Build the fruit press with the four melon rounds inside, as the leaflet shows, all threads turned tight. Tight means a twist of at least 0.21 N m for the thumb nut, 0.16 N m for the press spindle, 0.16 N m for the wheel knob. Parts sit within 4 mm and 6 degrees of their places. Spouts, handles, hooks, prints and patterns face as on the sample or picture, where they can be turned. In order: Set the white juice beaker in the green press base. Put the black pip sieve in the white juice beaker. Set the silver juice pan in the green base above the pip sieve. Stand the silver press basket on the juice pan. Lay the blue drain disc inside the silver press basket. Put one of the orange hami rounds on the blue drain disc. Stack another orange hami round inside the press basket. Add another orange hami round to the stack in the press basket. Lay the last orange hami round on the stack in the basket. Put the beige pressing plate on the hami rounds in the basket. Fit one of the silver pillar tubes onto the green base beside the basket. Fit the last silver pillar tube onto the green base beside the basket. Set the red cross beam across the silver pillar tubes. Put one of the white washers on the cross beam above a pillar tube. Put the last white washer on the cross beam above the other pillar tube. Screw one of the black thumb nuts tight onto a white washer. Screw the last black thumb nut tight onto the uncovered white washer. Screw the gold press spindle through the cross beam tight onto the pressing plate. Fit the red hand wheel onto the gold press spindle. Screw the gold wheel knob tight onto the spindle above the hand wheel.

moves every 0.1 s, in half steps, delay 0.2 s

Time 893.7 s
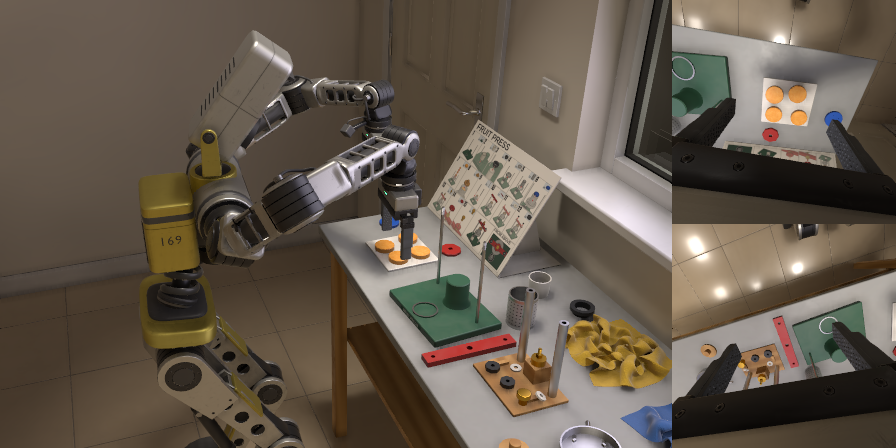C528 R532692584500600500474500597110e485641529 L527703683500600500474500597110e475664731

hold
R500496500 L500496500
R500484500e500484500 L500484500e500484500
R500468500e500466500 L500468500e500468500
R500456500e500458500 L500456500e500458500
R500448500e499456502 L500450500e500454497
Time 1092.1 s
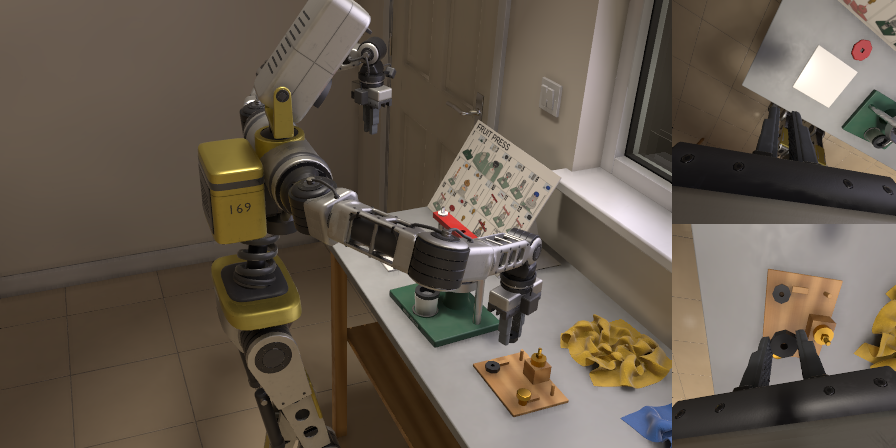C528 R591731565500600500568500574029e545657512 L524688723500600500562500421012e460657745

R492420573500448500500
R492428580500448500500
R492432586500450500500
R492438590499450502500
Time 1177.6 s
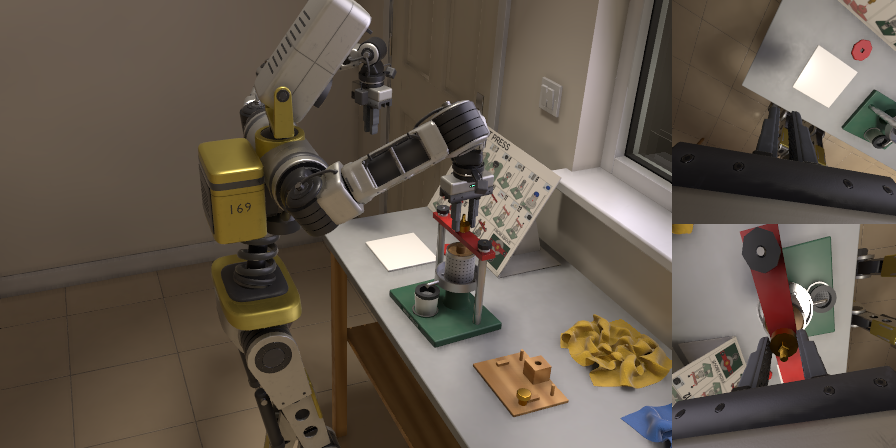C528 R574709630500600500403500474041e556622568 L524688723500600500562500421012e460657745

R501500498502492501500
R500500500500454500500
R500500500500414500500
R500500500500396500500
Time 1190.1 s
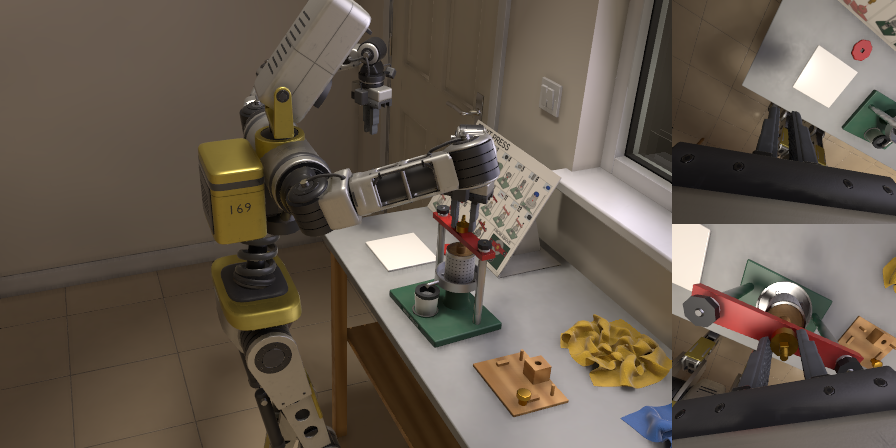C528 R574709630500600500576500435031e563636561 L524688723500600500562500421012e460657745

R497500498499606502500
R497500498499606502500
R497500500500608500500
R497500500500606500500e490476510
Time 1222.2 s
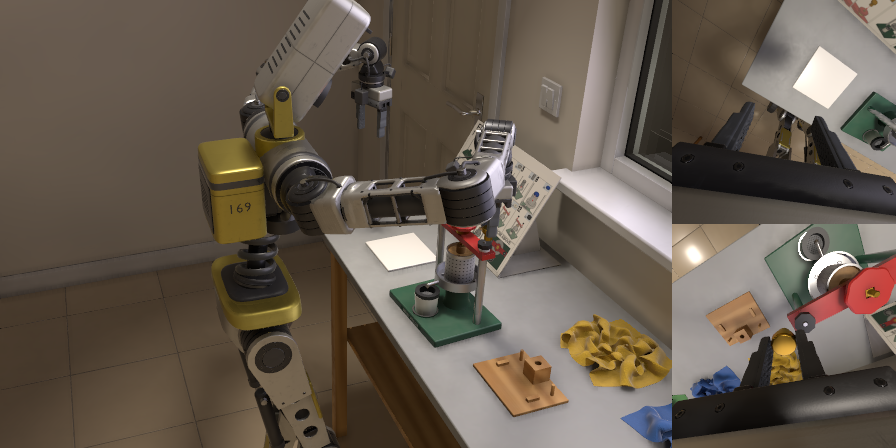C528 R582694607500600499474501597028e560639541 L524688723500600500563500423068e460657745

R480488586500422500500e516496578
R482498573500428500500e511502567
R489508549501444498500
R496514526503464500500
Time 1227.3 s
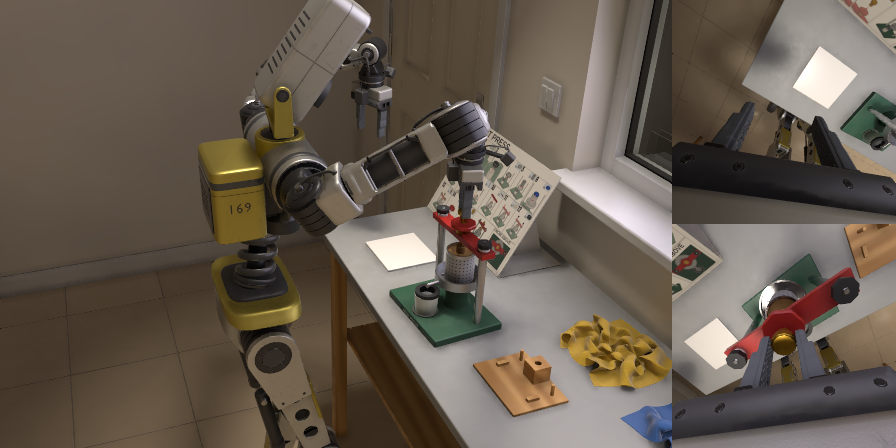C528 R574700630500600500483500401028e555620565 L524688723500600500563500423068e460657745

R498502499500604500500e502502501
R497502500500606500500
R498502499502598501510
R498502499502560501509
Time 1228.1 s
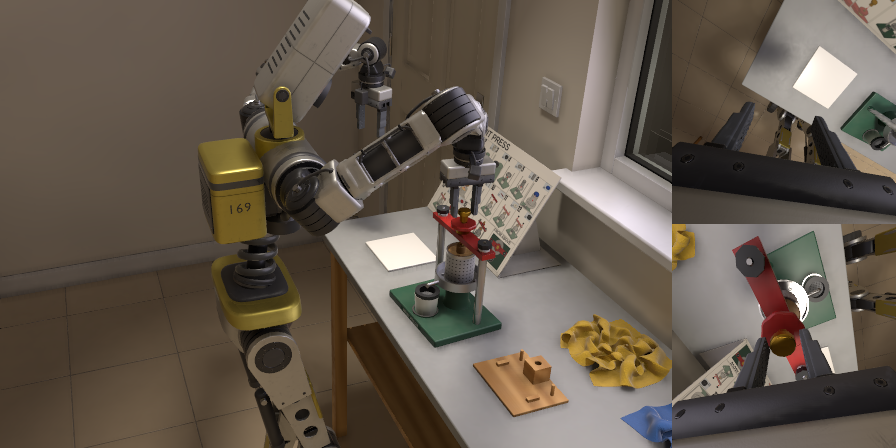C528 R574700630500600500403500478037e553617567 L524688723500600500563500423068e460657745

R500500500500412500500
R500500500500394500500
R500500500500392500500
R500500500500392500500
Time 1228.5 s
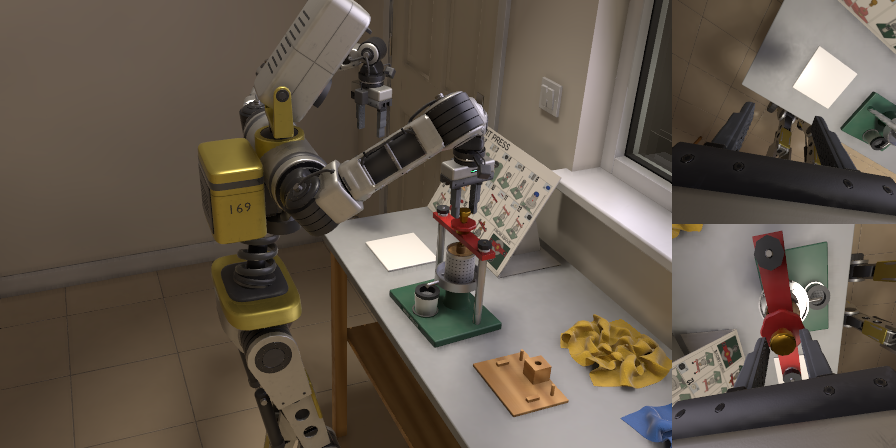C528 R574700630500600500429500429037e556621564 L524688723500600500563500423068e460657745

R500500500500390500500
R500500500500390500500
R500500500500392500500e507518493
R500500500500392500500
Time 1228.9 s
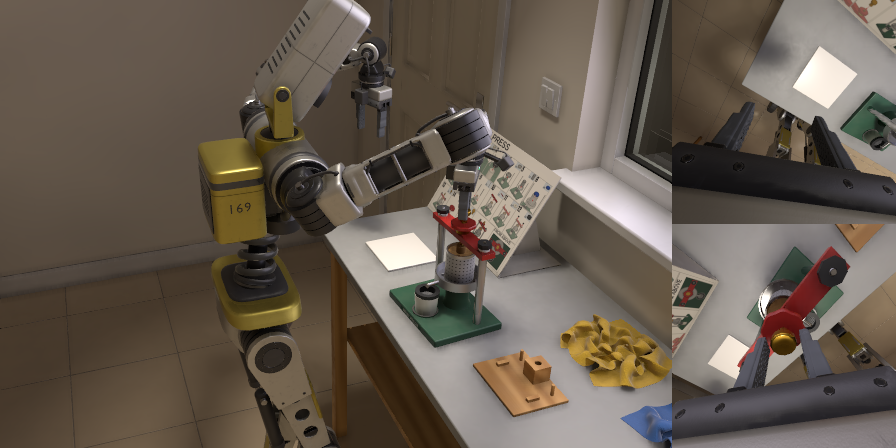C528 R574700630500600500494500400037e559627562 L524688723500600500563500423068e460657745

R500500500500390500500
R500500500500390500500
R500500500500392500500
R500500500500392500500e506514495
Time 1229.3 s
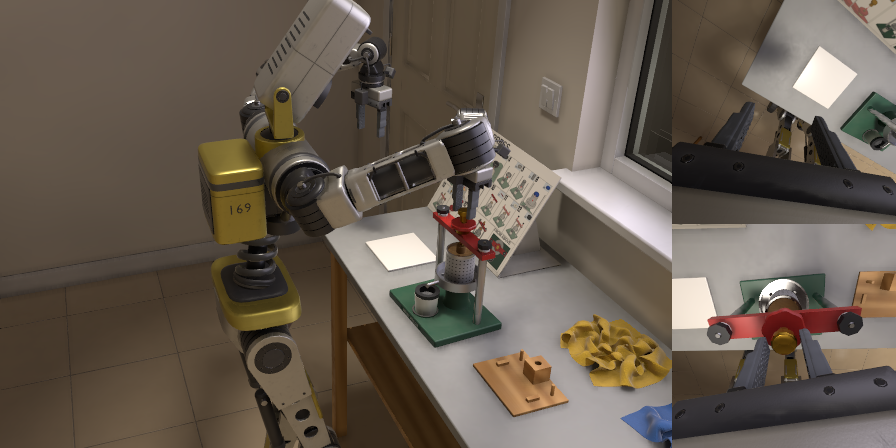C528 R574700630500600500576500436037e561632560 L524688723500600500563500423068e460657745

R500500500500390500500
R500500500500390500500
R500500500500390500500
R500500500500392500500e504514498
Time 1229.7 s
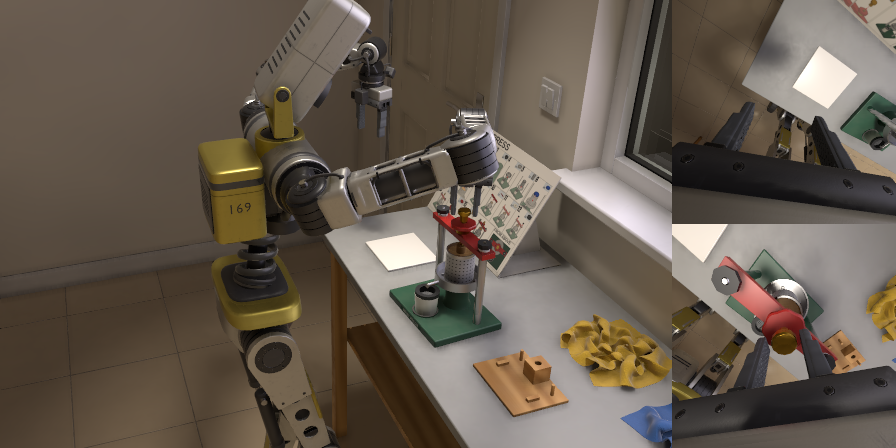C528 R574700630500600500600500503037e563635559 L524688723500600500563500423068e460657745

R500500500500392500500
R500498500500390500500
R500500500500390500500
R500500500500392500500e503508500
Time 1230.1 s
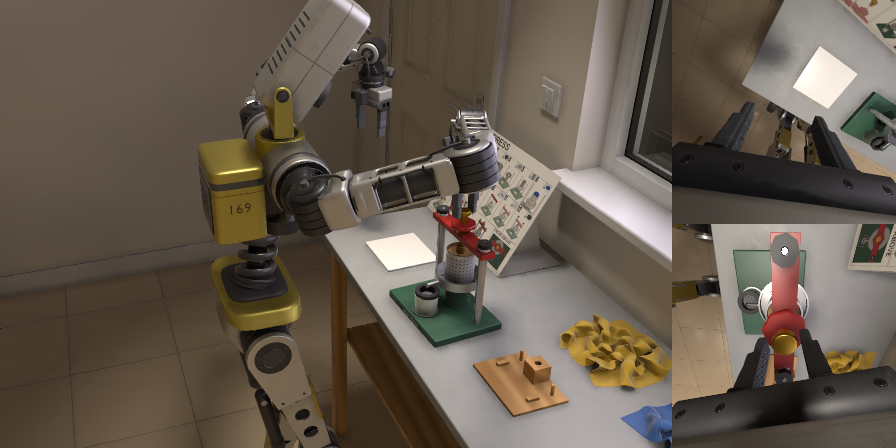C528 R574700630500600500566500575037e564639558 L524688723500600500563500423068e460657745

R500500500500392500500
R500500500500390500500
R500502500498390499500
R500500500498392499500
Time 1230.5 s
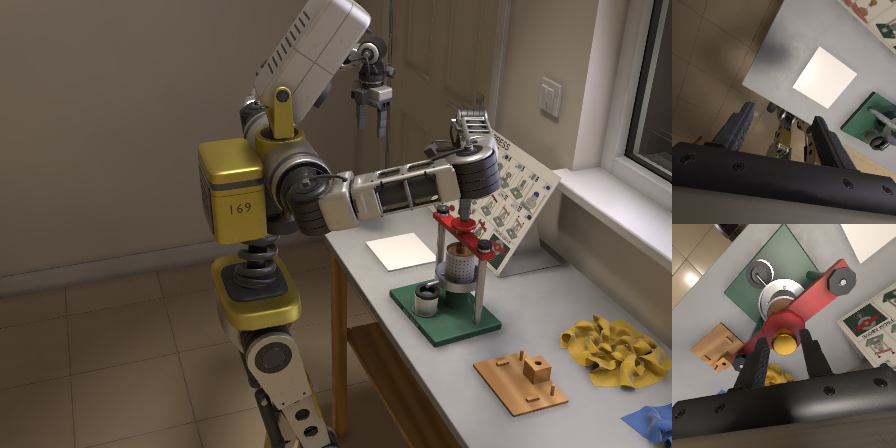C528 R574700630500600500489500599037e565642558 L524688723500600500563500423068e460657745

R499500502500398500500e502508501
R500500500500436500500
R500500500500478500500
hold
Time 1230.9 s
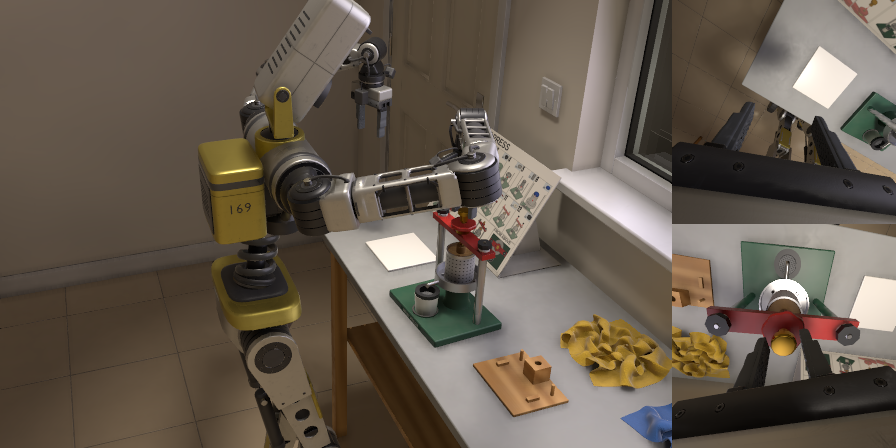C528 R574700630500600500422500562037e565644558 L524688723500600500563500423068e460657745

hold
R500500500500500500463
hold
hold
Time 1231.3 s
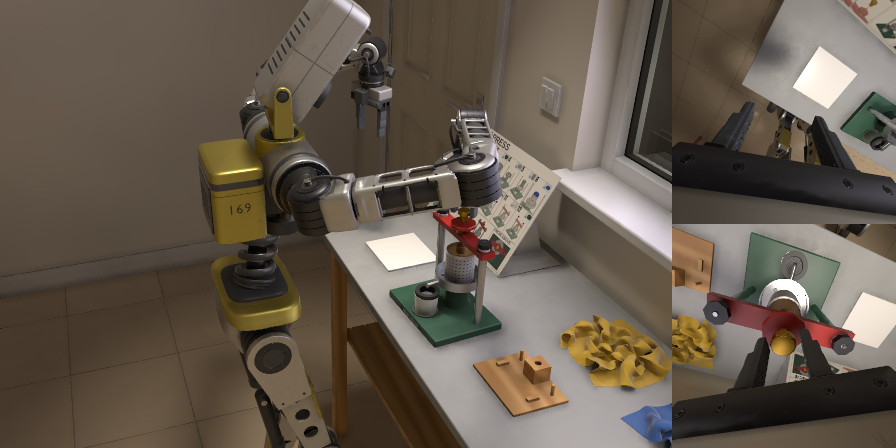C528 R574700630500600500421500561029e565644558 L524688723500600500563500423068e460657745

hold
R500500500500526500500
R500500500500570500500
R500500500500598500500
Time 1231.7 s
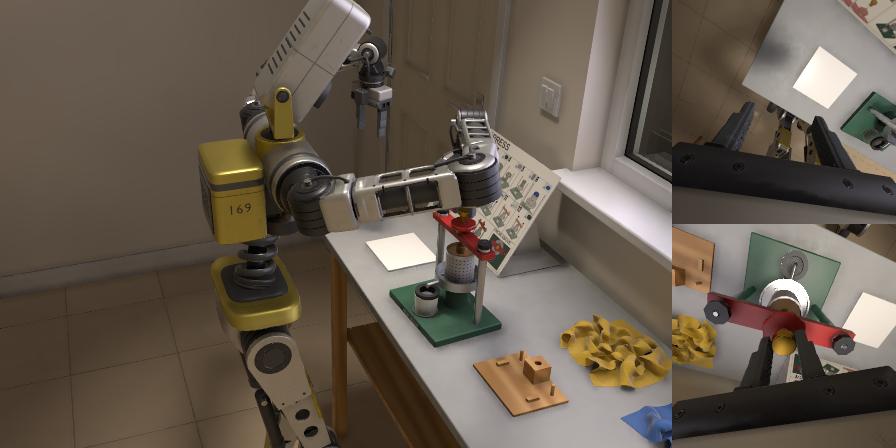C528 R574700630500600500426500567028e565644558 L524688723500600500563500423068e460657745

R500500500500608500500e496482502
R500500500500610500500
R500500500500610500500
R500500500500610500500
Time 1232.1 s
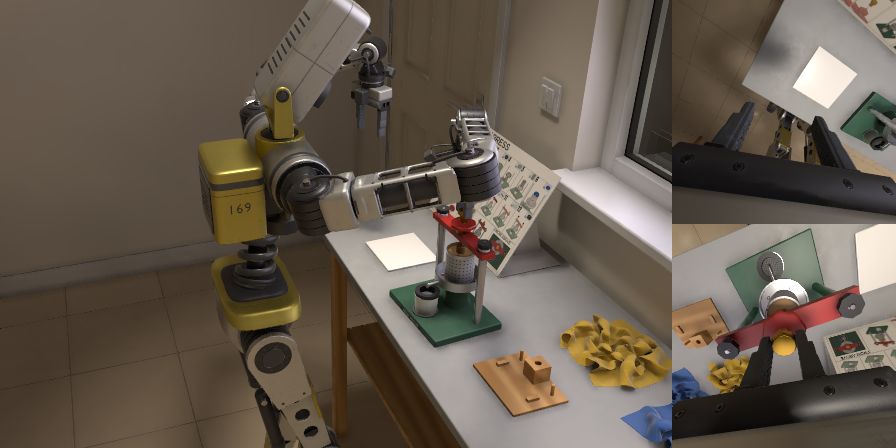C528 R574700630500600500495500600028e564641558 L524688723500600500563500423068e460657745

R500500500500610500500
R500500500500610500500e494482501
R500500500500608500500
R500500497500608500500
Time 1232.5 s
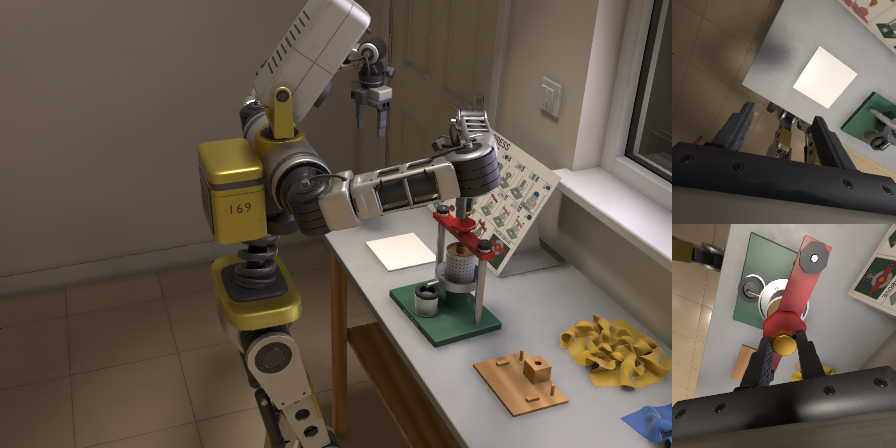C528 R574700630500600500577500564028e564638559 L524688723500600500563500423068e460657745

R500500497500610500500e494482501
R500500497500610500500
R498500499500610500500
R498500499500610500500e492480504
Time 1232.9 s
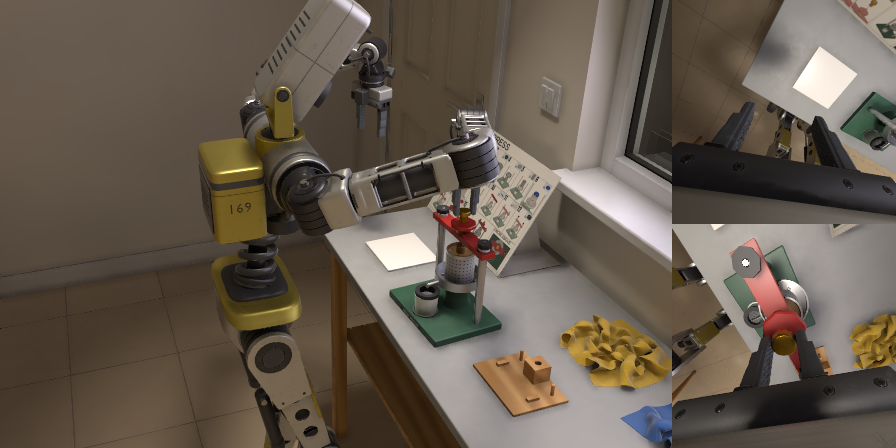C528 R574700630500600500600500497028e562635559 L524688723500600500563500423068e460657745

R498500499500610500500
R498500499500610500500
R498500499500608500500e490478507
R498500499500608500500
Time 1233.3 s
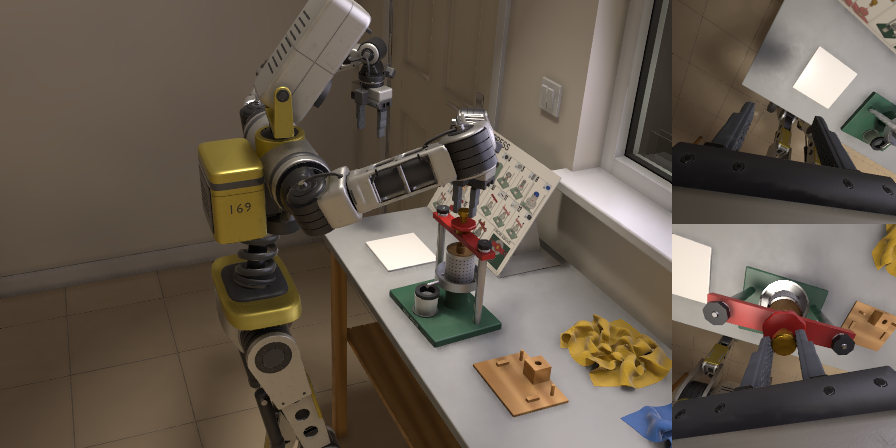C528 R574700630500600500556500417028e561631560 L524688723500600500563500423068e460657745

R498500499500610500500
R498500499500610500500
R497500500500610500500e487474511
R497500500500610500500
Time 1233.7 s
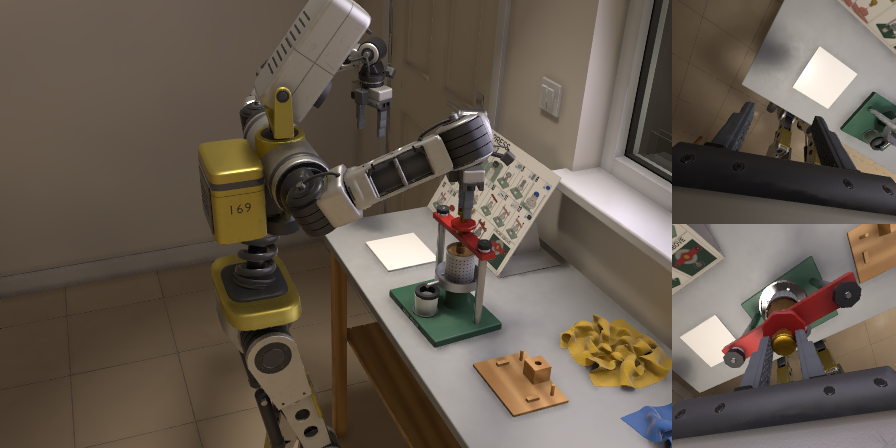C528 R574700630500600500477500403028e559626562 L524688723500600500563500423068e460657745

R497500500500608500500
R497500500502608501500e483472513
R497500500502610501500
R497500500500584500510
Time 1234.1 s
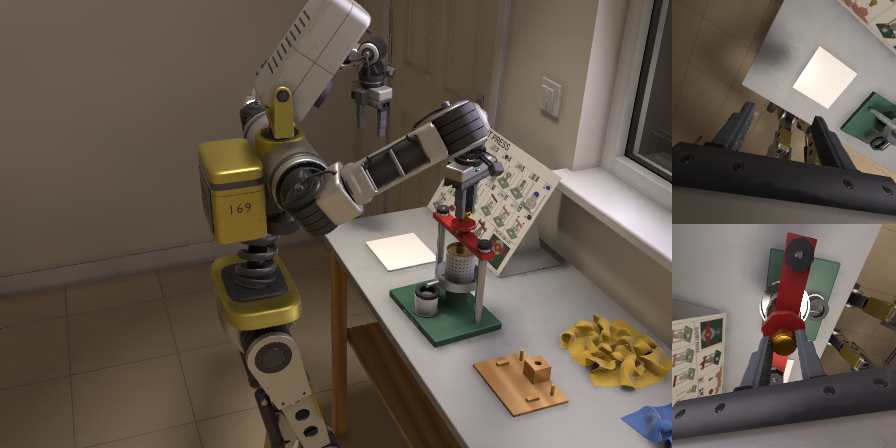C528 R574700630500600500418500442028e555620565 L524688723500600500563500423068e460657745

R499500502500540500509
hold
hold
R500500500500474500500
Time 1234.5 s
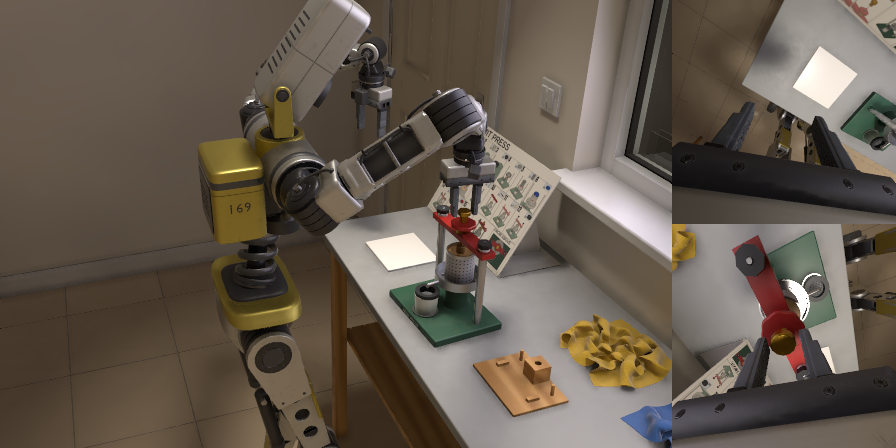C528 R574700630500600500403500478037e554617567 L524688723500600500563500423068e460657745

R500500500500430500500
R500500500500400500500
R501500498500392500500
R501500498500392500500
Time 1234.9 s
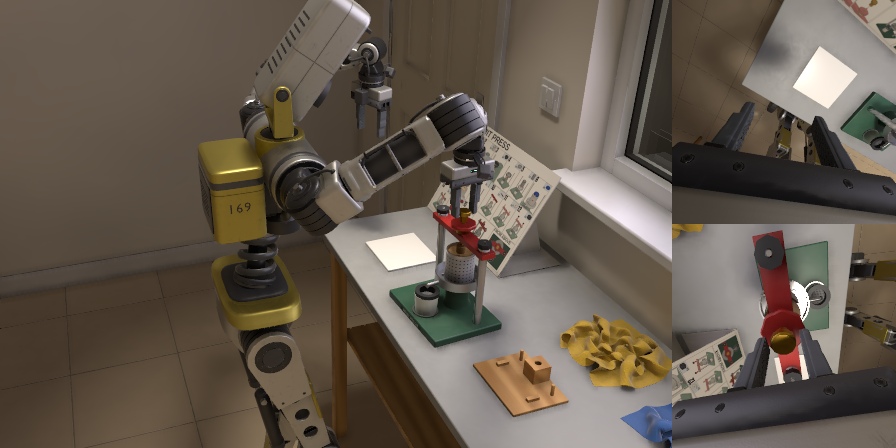C528 R574700630500600500422500437037e556621564 L524688723500600500563500423068e460657745

R500500500500390500500
R500500500500390500500
R500500500500390500500e509518494
R500500500500390500500
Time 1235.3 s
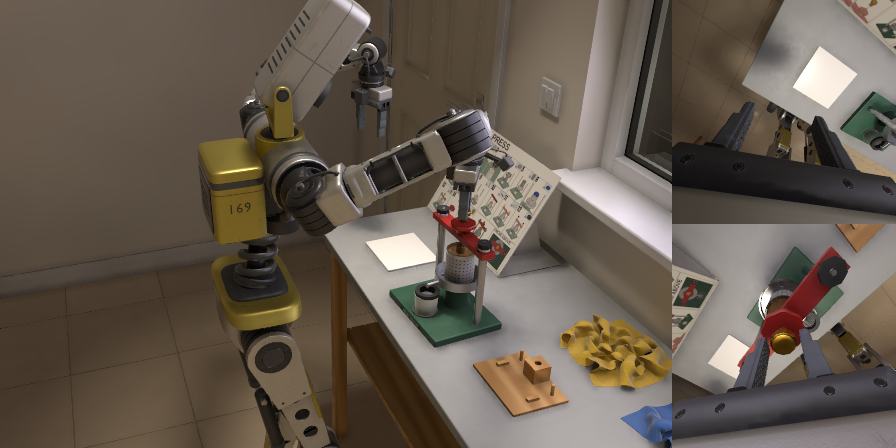C528 R574700630500600500504500400037e559627562 L524688723500600500563500423068e460657745

R499500502500390500500
R500500500500390500500
R500500500500392500500
R500502500500392500500e505516496
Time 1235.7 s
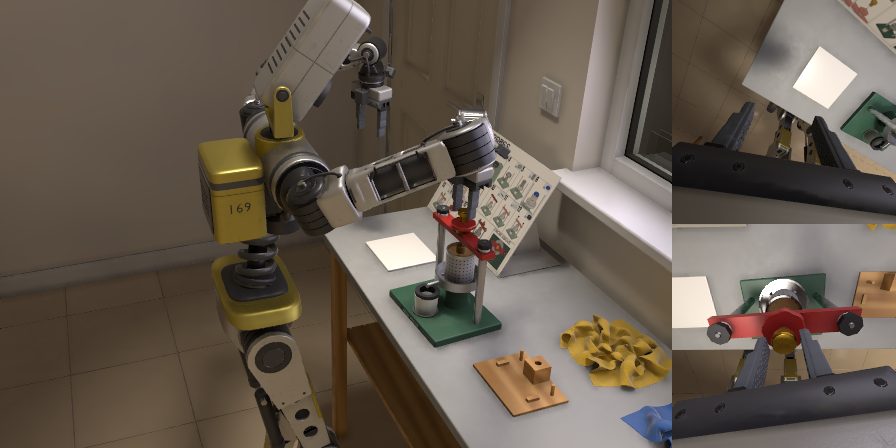C528 R574700630500600500577500436037e561631560 L524688723500600500563500423068e460657745

R500502500500390500500
R500500500500390500500
R500498500500390500500
R500500500500390500500e505514496
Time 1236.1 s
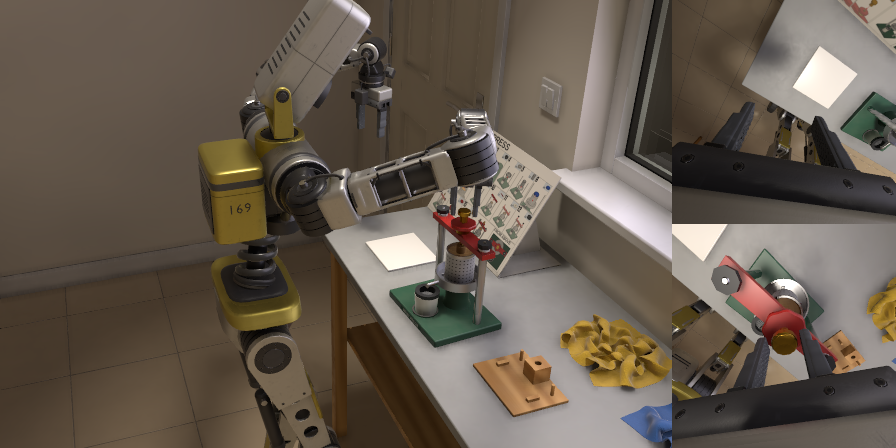C528 R574700630500600500600500503037e563635559 L524688723500600500563500423068e460657745

R500500500500390500500
R500500500500390500500
R500502500500390500500
R500502500500390500500e503510500
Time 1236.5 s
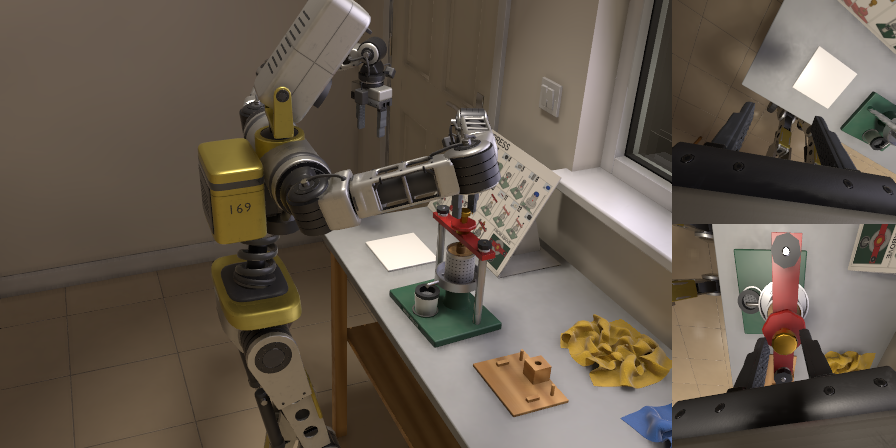C528 R574700630500600500565500576037e564639559 L524688723500600500563500423068e460657745

R500500500500390500500
R500498500500390500500
R500500500500390500500
R500500500500392500500
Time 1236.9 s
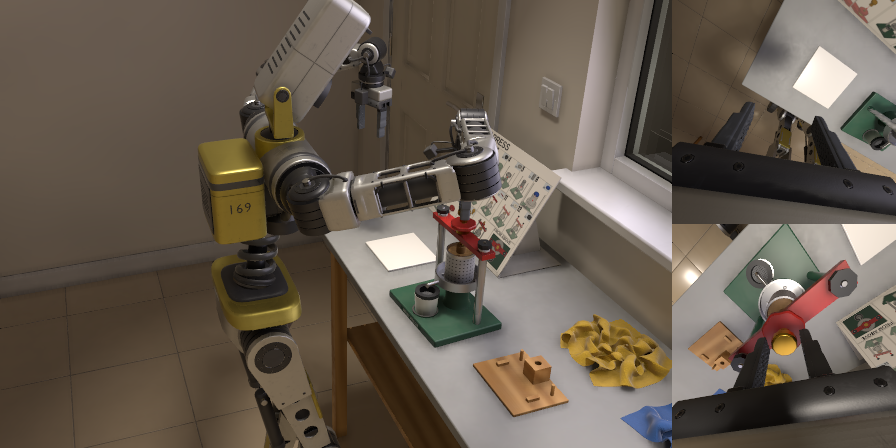C528 R574700630500600500487500599037e565642558 L524688723500600500563500423068e460657745

R500500500500392500500e502506501
R500500500498414499500
R500500500498458499500
hold
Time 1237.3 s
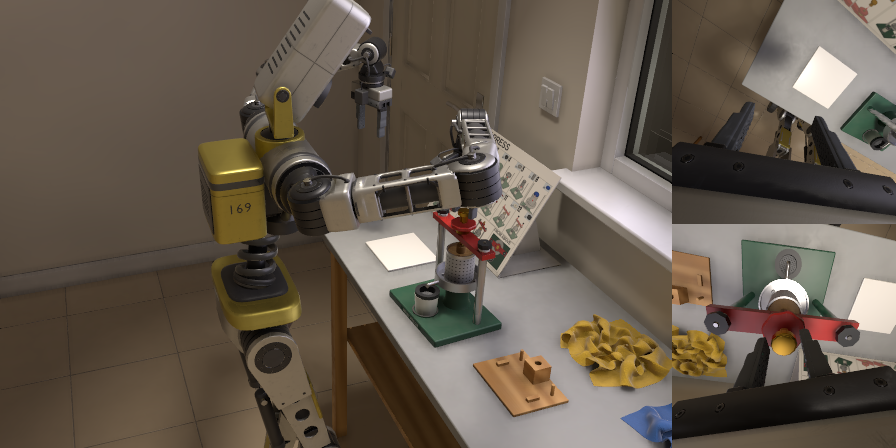C528 R574700630500600500422500563037e565644558 L524688723500600500563500423068e460657745

hold
R500500500502510501500
R500500500502518501463
R500500500500514500500
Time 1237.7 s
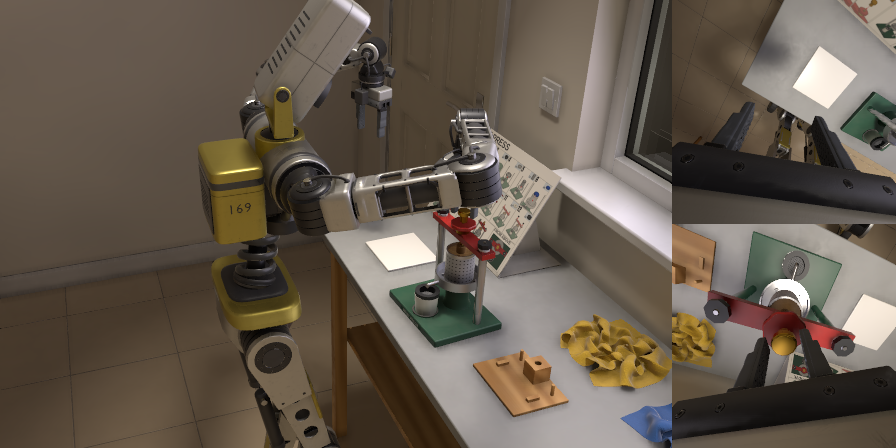C528 R574700630500600500421500561037e565644558 L524688723500600500563500423068e460657745

hold
hold
R500500500500508500500
R500500500500546500500
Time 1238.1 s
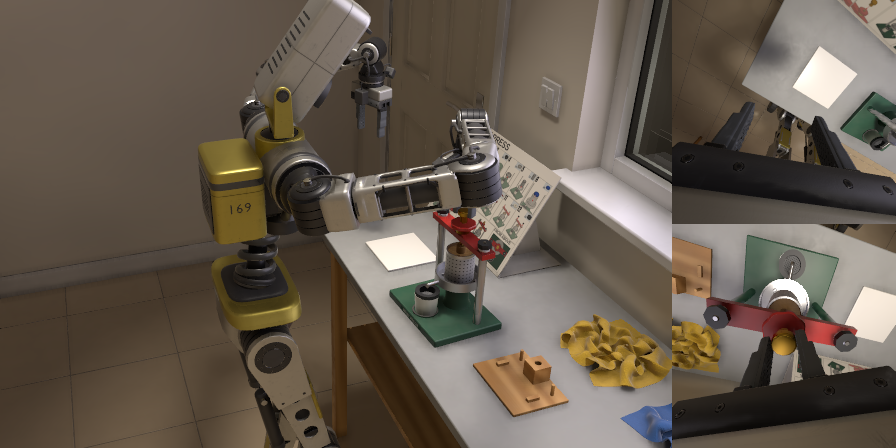C528 R574700630500600500425500566028e565644558 L524688723500600500563500423068e460657745

R500500500500588500500
R500500500500606500500
R500500500500610500500e496482502
R500500500500610500500
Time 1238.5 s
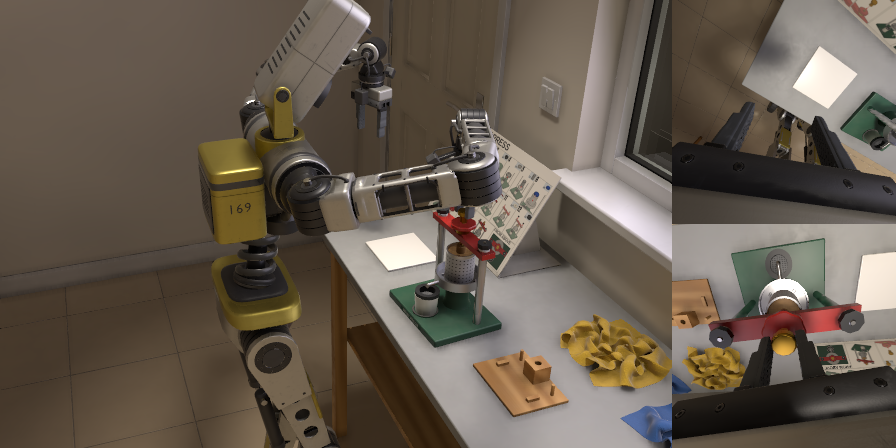C528 R574700630500600500481500598028e565643558 L524688723500600500563500423068e460657745

R500500500499610502500
R500500500499610502500
R500500500500610500500e494482501
R498500499500610500500
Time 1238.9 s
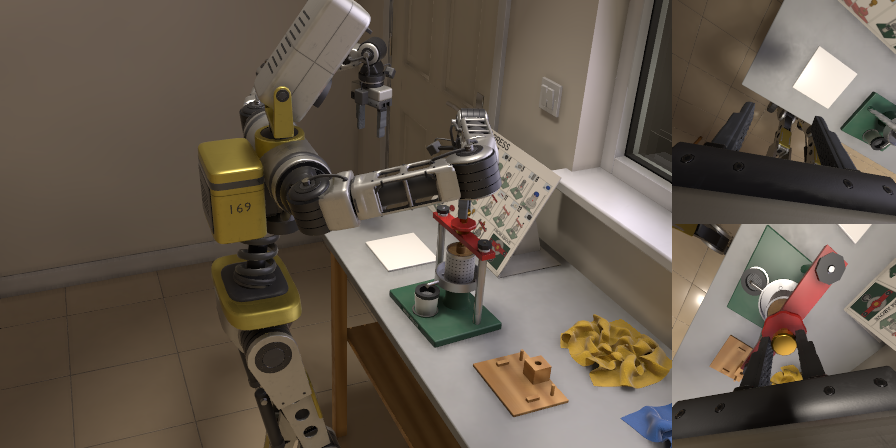C528 R574700630500600500560500580028e564640559 L524688723500600500563500423068e460657745

R498500499500610500500
R498500499499610502500
R498500499499610502500e494480505
R498500499500610500500
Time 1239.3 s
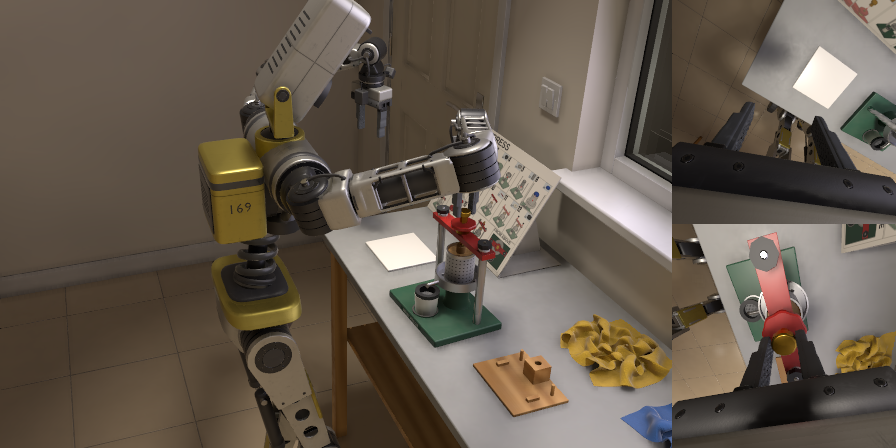C528 R574700630500600500598500520028e563637559 L524688723500600500563500423068e460657745

R498500499500610500500
R498500499499610502500
R498500499499610502500e491478506
R498500499500610500500
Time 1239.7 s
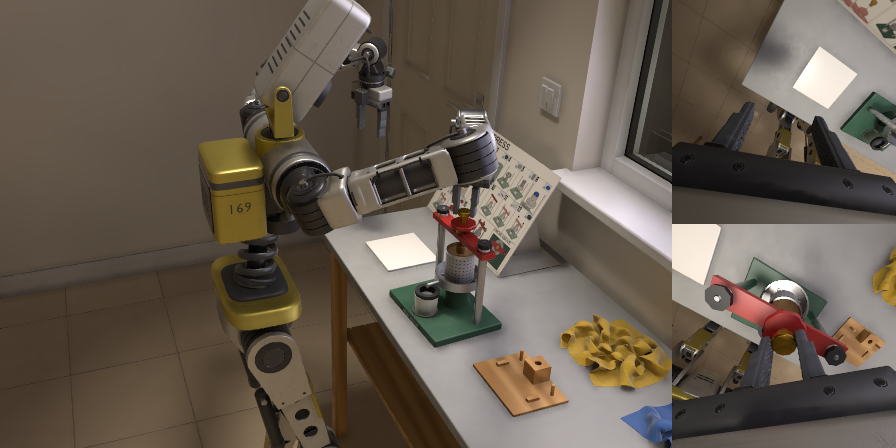C528 R574700630500600500580500441028e562633560 L524688723500600500563500423068e460657745

R498500499500610500500
R498500499500610500500
R498502499500610500500e489476509
R497502500500608500500
